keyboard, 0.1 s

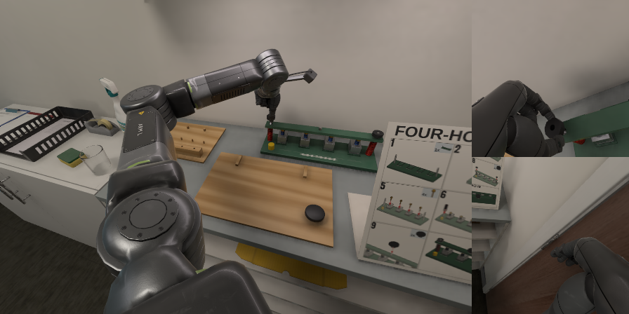R 450 184 -258, 0 100 0, 88 0 47, 96, tips 15 -12 123, 21 106 124, 4 106 125, -13 107 122, -28 104 102. L 95 374 632, 0 100 3, -8 3 -100, 12, tips 16 -29 124, 16 -66 125, 7 -45 63, -10 -43 56, -22 -42 51. Base. Head 62 39. Camera 495, -5 66 75, 100 7 0

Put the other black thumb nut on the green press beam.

L> f2 x12
